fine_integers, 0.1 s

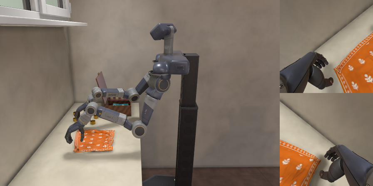R 645 24 887, 1 0 -100, 99 14 1, 46, tips 15 16 124, 21 78 125, 4 77 125, -12 78 122, -28 79 109. L 577 313 886, -1 0 -100, -99 -14 1, 46, tips 15 -16 124, 21 -77 125, 4 -77 125, -12 -78 122, -28 -80 109. Base. Camera 66 1431 1542, 10 -95 -29, -99 -11 0
64504,2438,88681,20580,23602,161,4614,1504,1640,12418,2108,7775,12547,411,7732,12537,-1248,7784,12159,-2778,7940,10918,57665,31296,88606,23631,-20599,-116,4599,1518,-1613,12423,2104,-7693,12503,370,-7731,12522,-1227,-7783,12198,-2765,-8006,10919,0,0,0

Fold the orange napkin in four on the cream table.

64053,2194,89202,20576,23614,117,4624,1496,1590,12429,2094,7778,12506,411,7751,12542,-1250,7792,12180,-2771,7946,10914,57333,31320,89114,23644,-20610,9,4600,1522,-1539,12458,2099,-7684,12501,366,-7738,12518,-1224,-7795,12196,-2799,-7924,10942,16,10,1
